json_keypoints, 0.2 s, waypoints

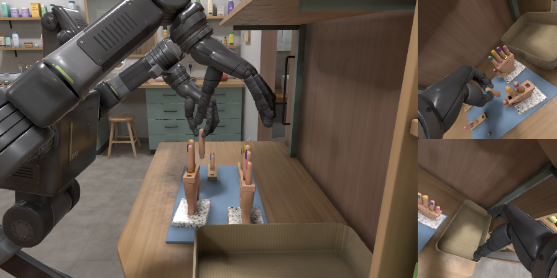R 530 -297 344, 1 -1 -100, 100 -1 1, 96, tips 15 -12 123, 21 106 124, 4 106 125, -13 107 122, -28 104 102. L 456 -8 235, 1 0 -100, -98 17 -1, 8, tips 14 -35 125, 24 -57 125, 6 -58 125, -10 -43 57, -22 -42 51. Camera 513 -839 475, -4 95 -30, 100 4 -1
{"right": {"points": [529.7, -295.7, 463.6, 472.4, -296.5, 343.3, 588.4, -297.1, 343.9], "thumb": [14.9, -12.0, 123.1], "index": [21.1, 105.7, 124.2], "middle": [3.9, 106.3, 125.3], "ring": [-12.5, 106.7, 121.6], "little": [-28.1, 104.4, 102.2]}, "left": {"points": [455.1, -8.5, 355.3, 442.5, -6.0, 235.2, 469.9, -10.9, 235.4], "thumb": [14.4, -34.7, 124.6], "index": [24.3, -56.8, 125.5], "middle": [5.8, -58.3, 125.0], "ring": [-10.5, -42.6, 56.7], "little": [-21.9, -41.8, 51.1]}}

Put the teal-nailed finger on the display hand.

{"right": {"points": [529.6, -295.6, 463.4, 472.3, -296.5, 343.1, 588.3, -297.1, 343.8]}, "left": {"points": [436.6, -24.0, 351.8, 426.9, -24.2, 231.8, 446.9, -24.7, 231.8], "thumb": [15.7, -42.8, 121.8], "index": [22.9, -51.1, 123.5], "middle": [5.7, -54.9, 123.5], "ring": [-10.2, -42.5, 57.0], "little": [-21.4, -41.8, 51.5]}}
